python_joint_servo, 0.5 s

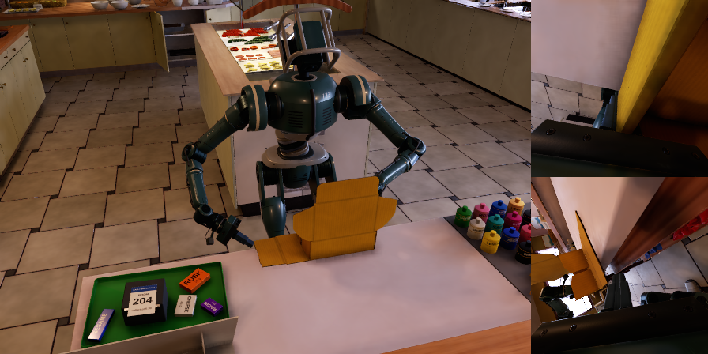R joints -22 48 0 93 115 -53 -4, 361 -308 748, 44 76 -48, -24 -42 -88, 0. L joints 57 29 -77 91 75 -94 59, 397 115 780, -27 0 -96, 0 -100 0, 9. Torso joints 387. Base. Camera 1646 -544 1790, -84 20 -50, 24 97 -2
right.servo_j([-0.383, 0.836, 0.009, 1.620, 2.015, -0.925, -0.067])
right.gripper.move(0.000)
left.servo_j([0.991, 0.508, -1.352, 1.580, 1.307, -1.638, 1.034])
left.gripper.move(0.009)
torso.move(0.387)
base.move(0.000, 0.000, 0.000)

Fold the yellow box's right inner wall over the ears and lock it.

right.servo_j([-0.381, 0.940, -0.031, 1.858, 1.939, -0.782, 0.192])
left.servo_j([0.984, 0.500, -1.351, 1.551, 1.323, -1.638, 1.016])
left.gripper.move(0.000)
